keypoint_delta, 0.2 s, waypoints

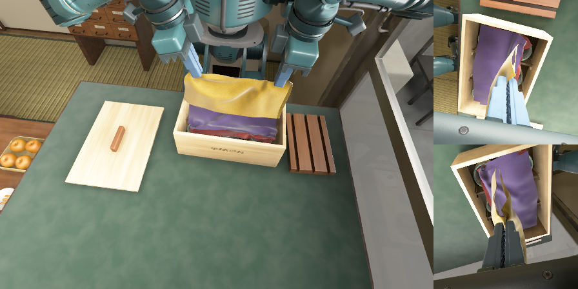R -38 344 398, 31 95 3, 16 -8 98, 2. L 142 346 375, -7 99 10, -15 9 -98, 2. Base. Camera 1342, 2 85 52, 100 -2 0

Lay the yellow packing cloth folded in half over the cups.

R503501513500501512499500503 L502501513503499511502499502 B500500500
